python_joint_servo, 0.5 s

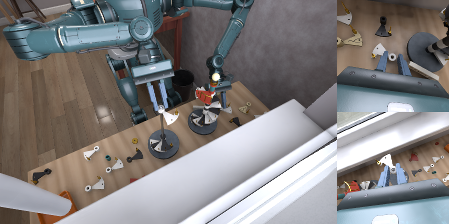R joints 113 38 -99 107 -116 84 83, 564 -171 276, 69 -17 -71, -24 -97 0, 18. L joints 91 44 -119 108 -152 42 83, 553 153 21, 68 -22 -70, -30 -95 0, 27. Torso joints 300. Base. Camera 833 -307 677, -49 29 -82, 53 85 -1
right.servo_j([1.975, 0.666, -1.721, 1.859, -2.019, 1.462, 1.454])
right.gripper.move(0.018)
left.servo_j([1.584, 0.766, -2.083, 1.878, -2.646, 0.726, 1.443])
left.gripper.move(0.027)
torso.move(0.300)
base.move(0.000, 0.000, 0.000)

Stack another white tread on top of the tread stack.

right.servo_j([1.802, 0.670, -1.835, 1.919, -2.234, 1.365, 1.613])
right.gripper.move(0.000)
left.servo_j([1.579, 0.764, -2.082, 1.872, -2.652, 0.723, 1.446])
left.gripper.move(0.000)
torso.move(0.302)
